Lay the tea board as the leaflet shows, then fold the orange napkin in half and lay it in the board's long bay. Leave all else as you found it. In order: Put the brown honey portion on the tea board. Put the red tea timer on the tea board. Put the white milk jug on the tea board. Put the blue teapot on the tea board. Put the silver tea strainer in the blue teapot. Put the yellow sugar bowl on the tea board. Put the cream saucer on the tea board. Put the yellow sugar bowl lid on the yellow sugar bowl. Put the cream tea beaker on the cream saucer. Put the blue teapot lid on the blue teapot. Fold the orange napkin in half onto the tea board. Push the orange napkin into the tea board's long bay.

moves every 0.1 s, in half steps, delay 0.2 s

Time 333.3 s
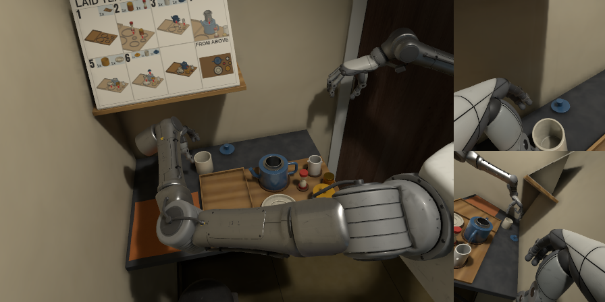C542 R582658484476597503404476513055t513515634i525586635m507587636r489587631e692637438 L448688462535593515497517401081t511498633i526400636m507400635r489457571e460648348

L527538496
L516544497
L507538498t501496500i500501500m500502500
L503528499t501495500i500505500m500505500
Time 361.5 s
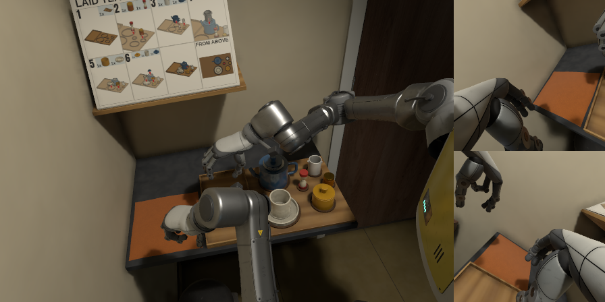C542 R478668408476597498403475493055t513515634i525586635m507587636r489587631e577658465 L456669357491600504592509461072t511494636i526403638m507407637r488453604e506671276

Lr502467505
Lr502486498
hold
Rt500499500i500502501 Lm500499500
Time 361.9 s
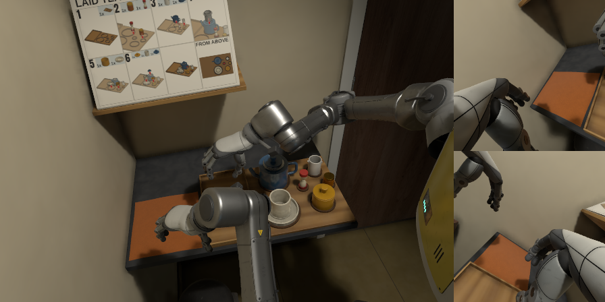C542 R478668408476597498403475493055t513515634i525586635m507587636r489587631e577658465 L456669357491600504592509461104t509510633i525387635m507388636r489392632e506671276

Rt499493501i500507501m500505500r500502501 Lr500498500
Rt498486501i500516501m500514501r500508501
Rt497484500i500522499m500517501r500514501
Rt497484498i500515499m500517500r500518500
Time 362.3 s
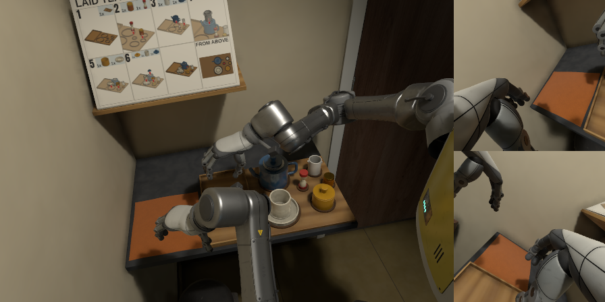C542 R478668408476597498403475493069t512508635i525594637m507592636r489590632e577658465 L456669357491600504592509461104t509510633i525387635m507387636r489387631e506671276

Rt498488498m500514499r500514499
Ri500503499r500510499
Rm500504499r500507499
Rt500501501i500501500r500501500 Lt500498501i500501501
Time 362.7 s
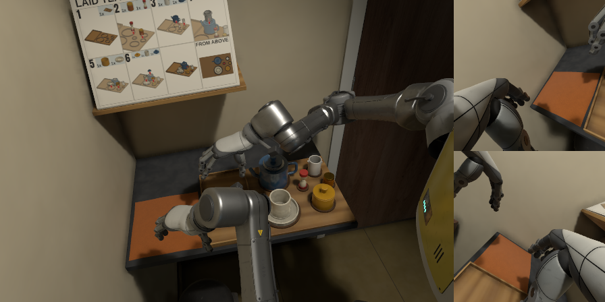C542 R478668408476597498403475493104t509491633i525610636m507612636r489609631e577658465 L456669357491600504592509461104t509510633i525387635m507387636r489387631e506671276

R491504501t501505501i500496501m500496500r500494500 Lt501494501i500504501m500504500r500504500
R473514506501500498500t501509501i500492501m500493500r500490500 Lt501491501i500508501m500507500r500508500
R450526511502498494500t502510500i500491500m500490500r500489500 L495506503500498500500t502490501i500509500m500510500r500510500
R429538519501498492500t501507500i500496498m500489500r500489500 L484518510500492500500t501493500m500511500r500510500
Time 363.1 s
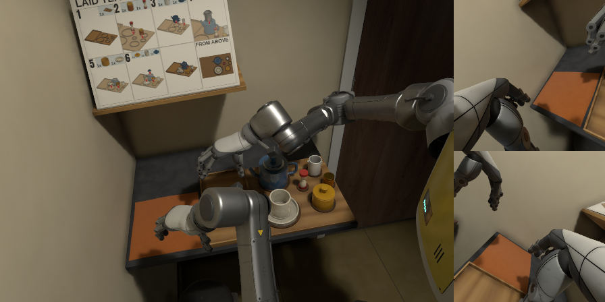C542 R475670409476597498403476493096t509494634i525605637m507609635r489606631e576659464 L456669357491600504592509461097t509506634i524395637m507391636r489391631e506671276

R415546523501498492500m500489500r500489500 L470532520501486498500i501502498m500511500r500510500
R410548523501496492500t501502499i500497499m500489500r500489500 L458546531499480497500i501504499m500511500r500511500
R410548523502496492500t501506500i500493500m500489500r500495500 L450556536499476497500t498513498i500507500m500511500r500511500
R410548525502498492500t502509500i500490500m500495500r500496500 L448560538501474498500t498512499i500510500m500505500r500505500e498488546
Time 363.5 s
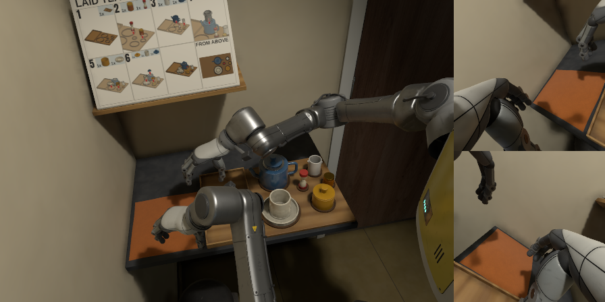C542 R458680414484599498402484490079t511502634i525600635m507595635r489592631e565657459 L450676362493600502595508470079t511498634i525400636m507405636r489404631e506671281

R410548523502498492500t502510500i500490500m500495500r500498500 L445562539500474500500i500510500m500505500r500505500e485472539
R410546523502498494500t501508500i500496500 L443562538500474500500t500493501i500498500m500499500r500501500e485470548
R410546523502498494500t501503500i500496500 L446560537501474498500t501487502i500497500m500500499e495476561
R415544523502498494500i500499500 L448556536501476498500t500499500i500503500m500502500r500501500
